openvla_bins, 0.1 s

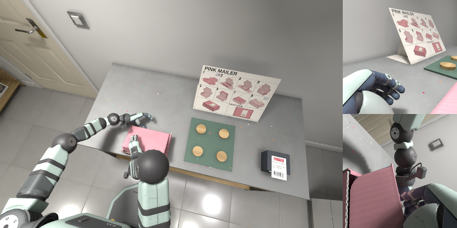R -182 172 904, 9 4 99, -48 -87 8, 81, tips 15 -12 101, 18 87 105, 3 86 105, -11 87 102. L -140 58 1019, 69 59 42, -58 80 -17, 48, tips 12 -10 105, 18 -70 105, 4 -70 105, -10 -70 102. Base. Camera 1819, 0 -39 -92

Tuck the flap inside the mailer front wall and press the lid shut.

129 133 132 124 127 129 255 128 128 128 128 128 128 128 128 128 128 128 128 128 128 128 128 128 128 157 128 128 128 128 128 128 128 128 128 128 128 128 128 128 128
